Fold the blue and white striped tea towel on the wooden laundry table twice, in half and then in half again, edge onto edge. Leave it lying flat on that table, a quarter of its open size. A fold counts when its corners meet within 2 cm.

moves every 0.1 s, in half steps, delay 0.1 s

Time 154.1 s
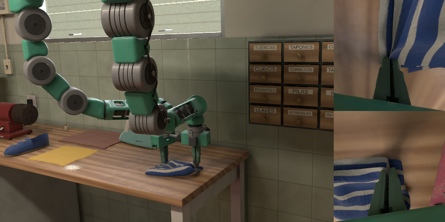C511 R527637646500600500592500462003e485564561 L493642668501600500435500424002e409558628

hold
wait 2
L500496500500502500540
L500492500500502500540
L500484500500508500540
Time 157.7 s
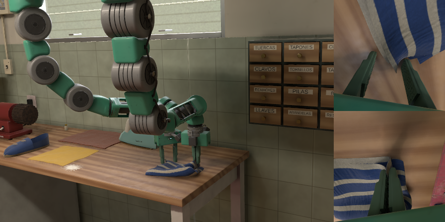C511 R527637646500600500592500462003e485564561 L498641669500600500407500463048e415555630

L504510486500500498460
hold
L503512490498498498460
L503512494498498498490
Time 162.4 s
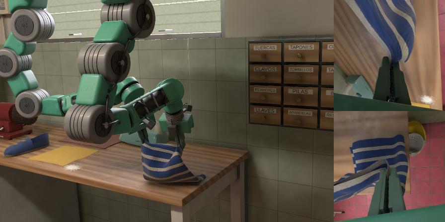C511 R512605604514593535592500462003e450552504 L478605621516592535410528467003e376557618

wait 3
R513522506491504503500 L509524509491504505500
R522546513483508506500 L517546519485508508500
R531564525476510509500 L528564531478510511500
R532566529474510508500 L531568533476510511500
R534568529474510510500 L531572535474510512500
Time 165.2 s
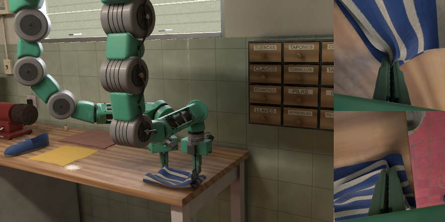C511 R526637618500600500585500448003e474567539 L494639638501600500404501474003e402559620

hold
hold
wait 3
R502502500500502498517
R502500500
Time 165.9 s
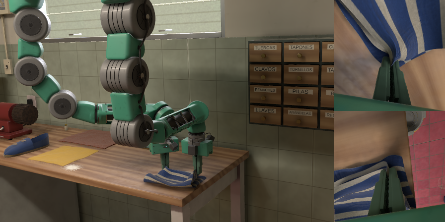C511 R526637618500600501585500448003e474567539 L494640638501600500404501474003e403559620

R502498498
R502496498
R511488494 L499502504
R518486489 L501502504
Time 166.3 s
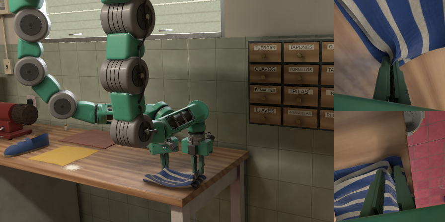C511 R527636618501600501585500447020e474567539 L494640638500600500404500474003e403559620

R522498485 L503500507
R522516487
R513528492 L501500504
R507526497
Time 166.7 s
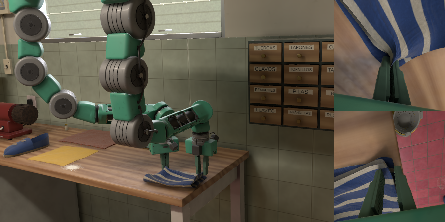C511 R530638615501600501585500447020e474567539 L494640639500600500404500474003e403559620

R500518498
R500506500
R500482500
R498456498
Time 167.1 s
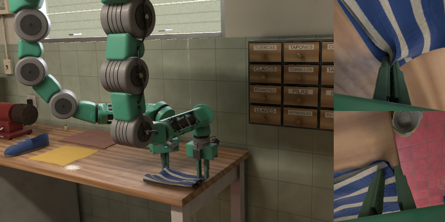C511 R530639615501600501585500447020e474567539 L494641639500600500403500474003e403559620

R493432491
R483424477
R466438454
R452460432
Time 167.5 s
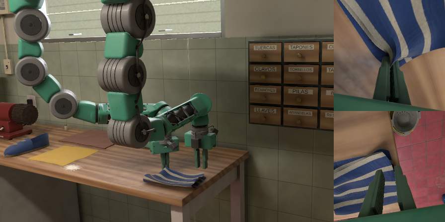C511 R528626612501600501585500447020e470566535 L495640639500600500403500474003e403559620

R442484418498500502500
R442494418
R448502429
R458504443
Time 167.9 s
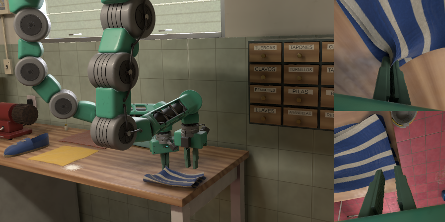C511 R517624597501600500585500447020e460562521 L495640639500600500403500474003e403559620

R475504466
hold
hold
R500500500
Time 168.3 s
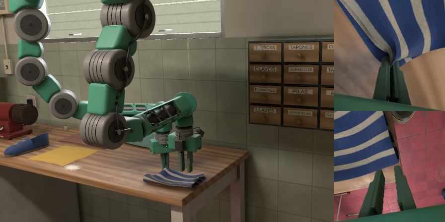C511 R514625593501600500585500447020e457560517 L495640639500600500403500474003e403559620

hold
L500500500500500500531
L500498500
L500496500
L500494500
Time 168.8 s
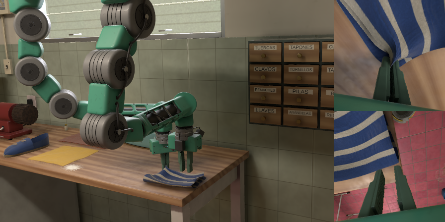C511 R514625593500600500585500447020e457560517 L495640639500600500403500474006e403559620

L500484500
L498470500
L497454504
L494444511500498500500
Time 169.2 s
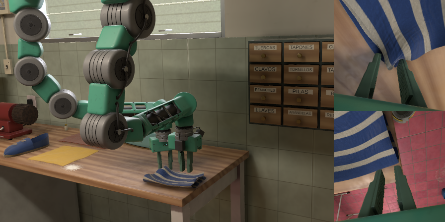C511 R514625593500600500585500447020e457560517 L494636639501600500403501474034e402559620

L488450528500496500500
L479468545500492500500
L471486554500490502500
L474496551500492500500
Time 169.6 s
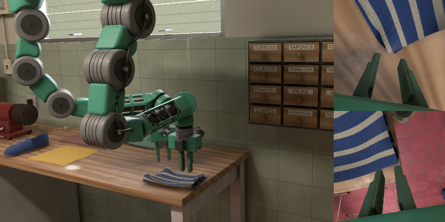C511 R514625593500600500585500447020e457560517 L492628645501600500404501471034e400558621

L482498538500494500500
L491500521
hold
R500500500
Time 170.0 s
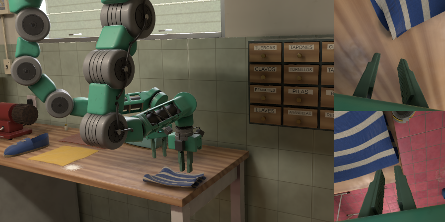C511 R514625593500600500585500447020e457560517 L489628651501600500405501467034e399558621

hold
R500500500500498500540 L498500498500498500540
R501502504500488500540 L499500494500494500540
R505502509500476500540 L500498486500490500540
R506502513500466500540 L501498480500486502540
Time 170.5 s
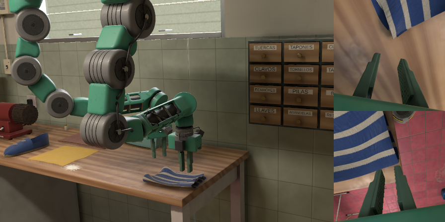C511 R514625593500600500587500451020e457560517 L488628650501600500406501465034e398558621

R508500513500460500540 L501498478500484502540
R508502513500458502540 L502500476500482500540
R508500515500456502540 L502498476500482500540
R508502515500456500540 L500498476500482500533
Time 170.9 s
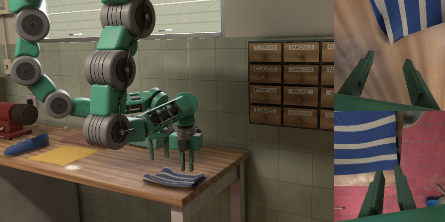C511 R515625595500600500597500475022e459561520 L489628646500600500410500455064e398559620

R508500515500456500540 L502498476500482500500
R510502514500456500540 L502500476498482500500
R508502513500458500540 L502500476498482502500
R508502513500458500540 L502496476498480502500
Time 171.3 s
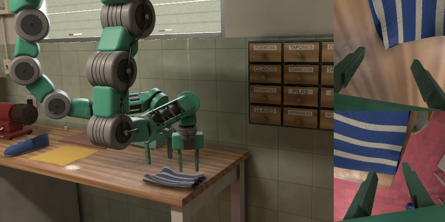C511 R517625598500600500600500503056e461562522 L489628642500600499416500445093e397559619

R508500515500458500533 L502496474500480500500
R508502515500456502500 L502498476500482500500
R508502515500456502500 L502500476500482500500
R508502513500456500500 L502498476500482500500
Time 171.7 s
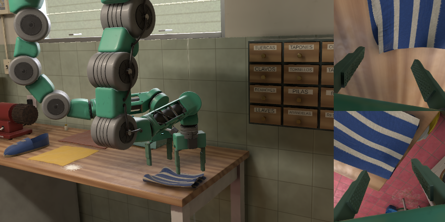C511 R518626601499600500595501531091e464563525 L489627637500600499424499435093e397559619

R510500516500458500500 L502498476500482500500
R508502515500456500500 L500498476498482502500
R510502516500456500500 L502498474498482502500
R508502513500456500500 L502498474498482500500
